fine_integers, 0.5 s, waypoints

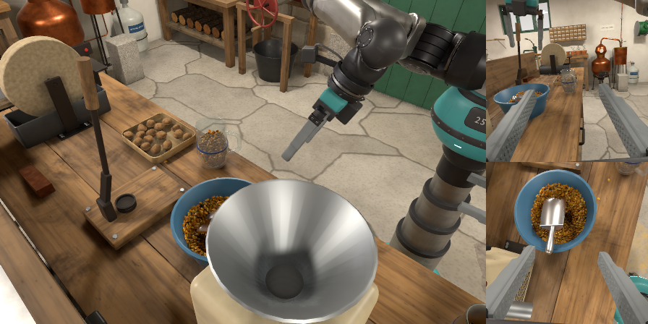R 429 -233 307, 24 -37 -90, -97 -17 -19, 80. L 258 48 240, 13 -99 7, -99 -13 1, 80. Camera 872 42 723, -54 -52 -67, -68 73 -1
42921,-23341,30706,22171,-19348,6612,7995,25846,4842,23981,12568,-10856,13335,8000

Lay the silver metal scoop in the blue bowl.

42040,-23329,31465,22070,-19400,6580,7995,25902,4825,24052,12556,-10864,13394,8000
